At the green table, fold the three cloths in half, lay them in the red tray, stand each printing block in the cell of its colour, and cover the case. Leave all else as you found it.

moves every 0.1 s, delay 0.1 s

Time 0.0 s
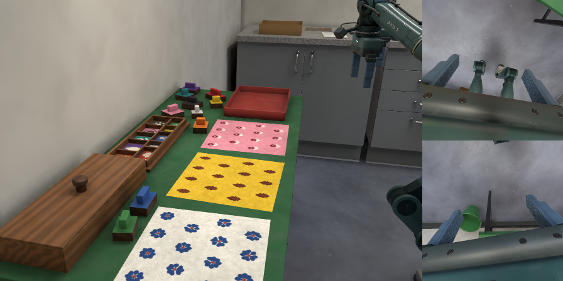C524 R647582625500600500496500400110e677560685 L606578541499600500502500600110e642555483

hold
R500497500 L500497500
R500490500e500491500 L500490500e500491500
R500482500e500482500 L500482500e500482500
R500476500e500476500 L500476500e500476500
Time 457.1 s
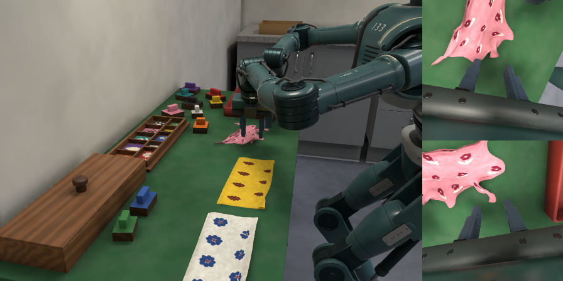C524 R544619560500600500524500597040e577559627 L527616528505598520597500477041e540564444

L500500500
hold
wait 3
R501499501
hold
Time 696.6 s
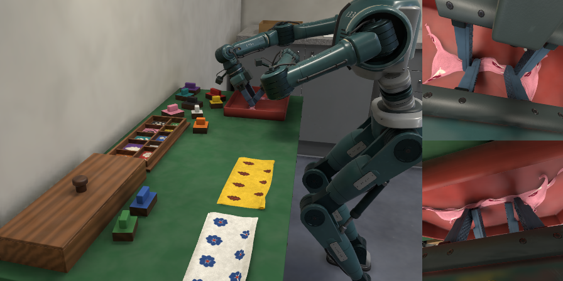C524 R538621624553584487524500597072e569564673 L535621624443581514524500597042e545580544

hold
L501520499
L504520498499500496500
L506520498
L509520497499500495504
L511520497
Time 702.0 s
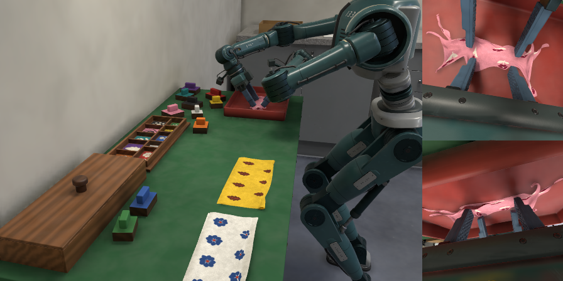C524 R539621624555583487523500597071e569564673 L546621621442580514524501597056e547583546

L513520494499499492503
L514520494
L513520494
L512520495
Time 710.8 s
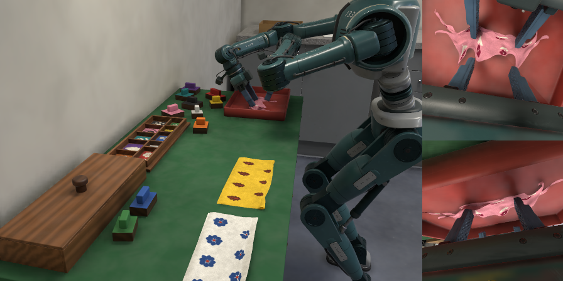C524 R538621624554583487523500597071e569564672 L549614619468595508523500597056e543574545

L497503487498494492479
L497503487498494492500
L498503489498495492492e499496489
L497504489498496492500e499495488
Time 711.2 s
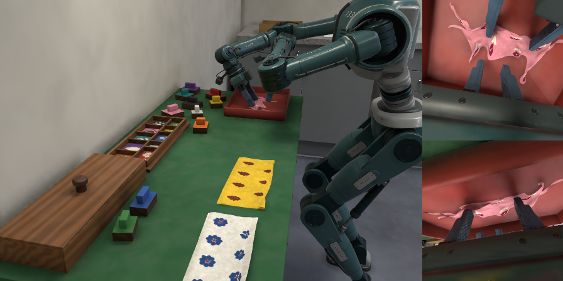C524 R538621624554583487524500597071e569564673 L549615614478598503515500599026e543573541

L496505491498497490500
L494508492499498488500
L493511493499499487500
L495512495499500490500
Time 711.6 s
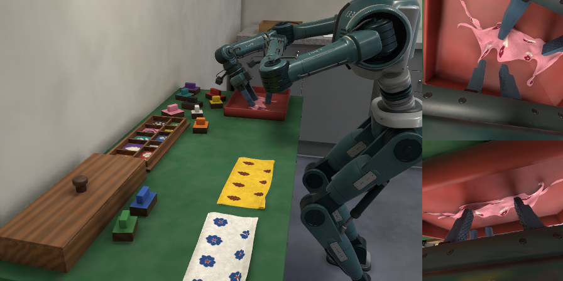C524 R538621624554583487524500597071e569564673 L548617610493600501511500599025e543573536

L497512499499500494500
hold
L498504501
hold
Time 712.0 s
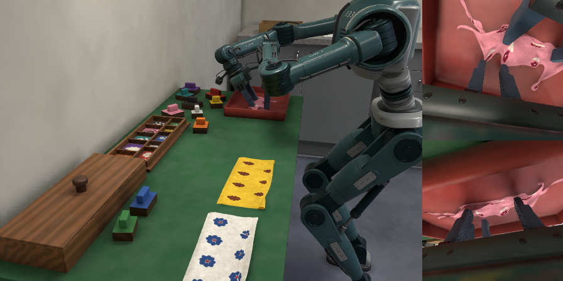C524 R538621624554583487524500597071e569564673 L547620609500600500511500599025e544575534

hold
hold
hold
L497502501
L497503501
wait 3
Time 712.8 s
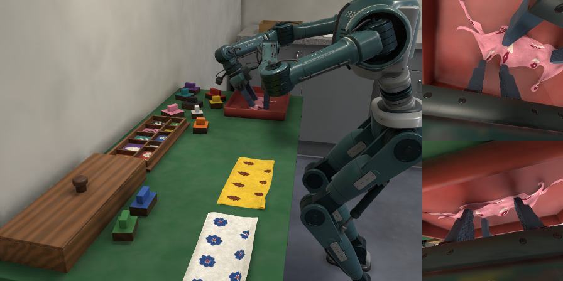C524 R538621624554583487524500597071e569564673 L547621609500600500511500599025e544575535

hold
L498505501
L497507501
L498506501
hold
L499503501500500499497
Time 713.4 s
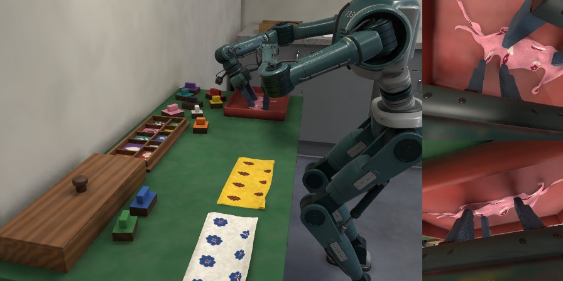C524 R538621624554583487524500597071e569564673 L547622609500600500511500599025e544575535

L498503501500500499509
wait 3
L498506500
L498509500
L499512500
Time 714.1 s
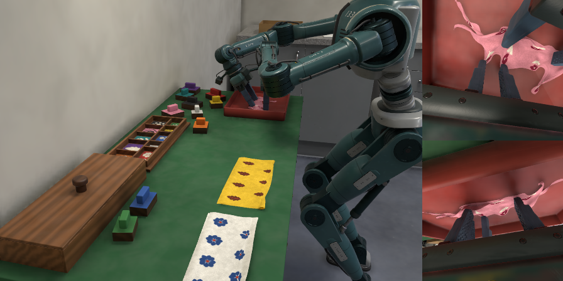C524 R538621624554583487524500597071e569564673 L547622609500600500511500599024e544576535

L499515500
L499518500
L499520500
L499521500
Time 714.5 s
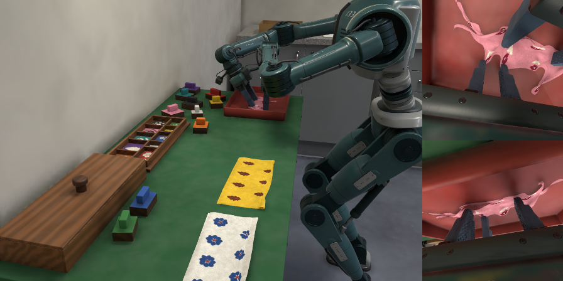C524 R538621624553584487524500597071e569563673 L547622609499600500511500599024e544576535

hold
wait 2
L499521498500499498506
L499521496499497498512
L499521494499496498500
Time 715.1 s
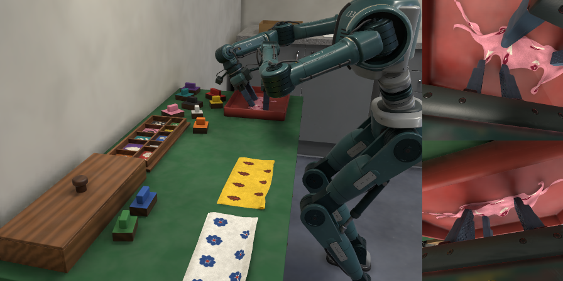C524 R538621624553584487524500597071e569564673 L547622610499600501510499599031e544576535

L499521490498497498507
L500521489498497498500
L500521489499497498508
L500521489
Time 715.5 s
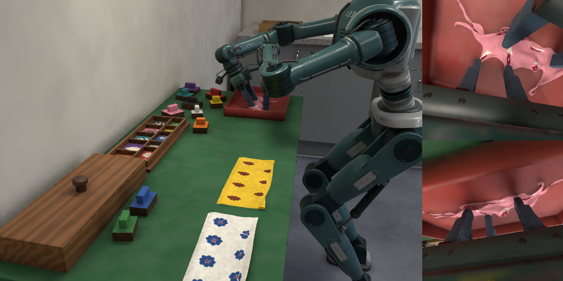C524 R538621624553584487524500597071e569564672 L547622609498600500506500600044e544576535

L501521490498498498507
L501521489
L501521490498498497507
L501521489
